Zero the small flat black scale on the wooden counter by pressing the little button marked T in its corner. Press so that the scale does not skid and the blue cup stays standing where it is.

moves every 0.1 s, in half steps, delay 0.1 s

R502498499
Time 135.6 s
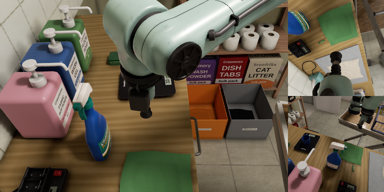C545 R491593327500600500597500476040e582536354

R506504516500498500500
R509514542500496500500
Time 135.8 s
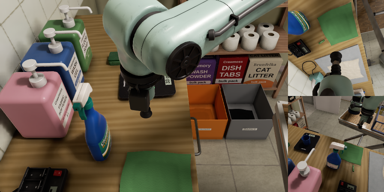C545 R492594328500600500597500477040e582536355

R513522569500494500500
R517526585500494500500
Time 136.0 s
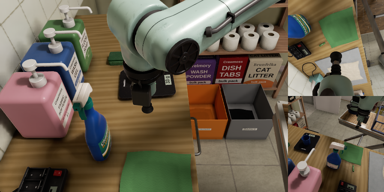C545 R493597336500600500598500479040e584535359

R518530594500492500500
R517532597500492500500e519504557
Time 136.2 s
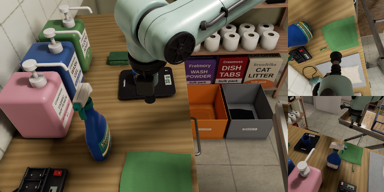C545 R494600346500600500598500482040e586535364

R517534597500492500500e518508558
R517534597501492502500e519508553
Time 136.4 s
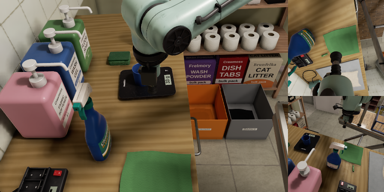C545 R495603355500600500599500484040e587535368

R519534596501492502500e517510551
R519534596500492500500
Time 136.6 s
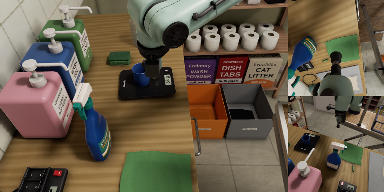C545 R498608368500600500599500488040e590537377

R519536596500492500500
R518536594500492500500
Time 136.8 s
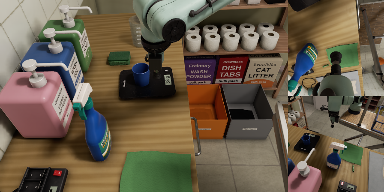C545 R499611377500600500600500490040e591537379

R517538593502490499500
R517540593502492499500e509530549
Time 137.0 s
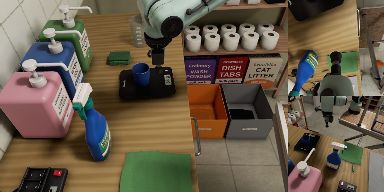C545 R501615387500600499600500494040e592539384

R517540593501492502500
R517542593501492502500
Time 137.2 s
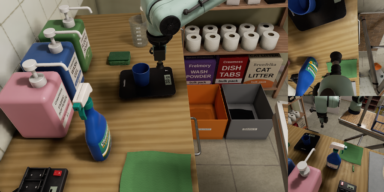C545 R502620398500600500600500497040e593543389

R517544590500492500500
R515548591500492500500
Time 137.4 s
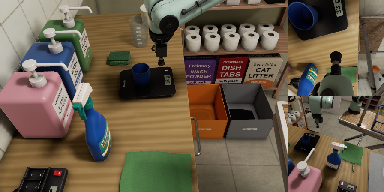C545 R504625408500600500600500500040e594546394

R516552588500492500500e505550543
R517554585500492500500e505552543
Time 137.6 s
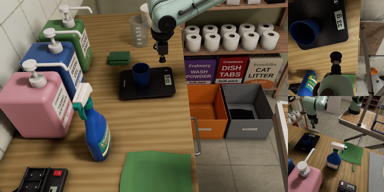C545 R505631418500600500600500503040e594551399

R515554576501492502500e502552535
R513554566501492502500e499550530
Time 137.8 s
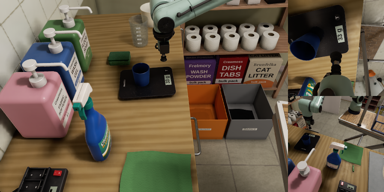C545 R507638428500600499600500506040e594557404

R510548551503494501500e496544522
R507542536502496499500
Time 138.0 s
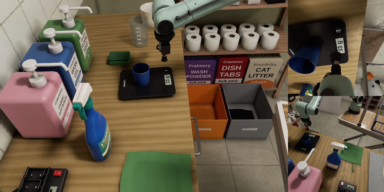C545 R508645436500600500600500510040e594565408

R503526519
hold
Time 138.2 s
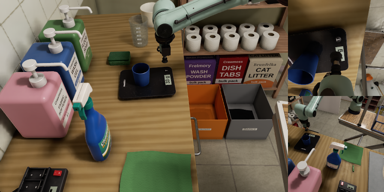C545 R509648439500600500599500510040e594567409

hold
hold
R503498498
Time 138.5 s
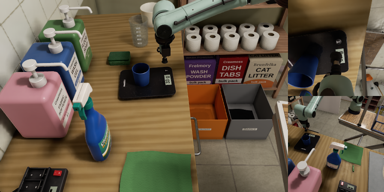C545 R508649439500600500599500510040e593568409

R502502499
R502522503
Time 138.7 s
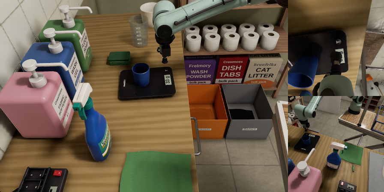C545 R509649439500600500599500510040e593568409

R504542507
R503546505
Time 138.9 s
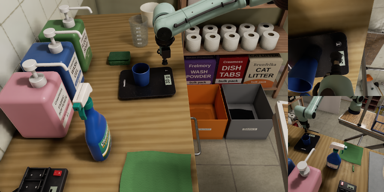C545 R509653440501600500599499510040e593570409

R501540502
R501534502
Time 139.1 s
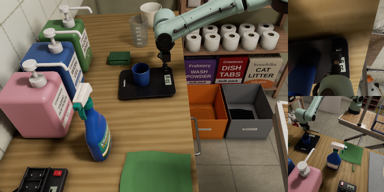C545 R509659441501600500599500510040e592574410

R502526499
R501520497
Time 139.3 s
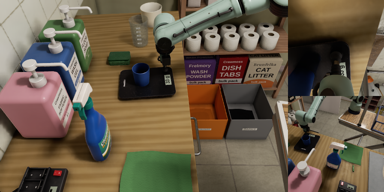C545 R509662441500600500599500510040e591575410

R501516497
R502516496
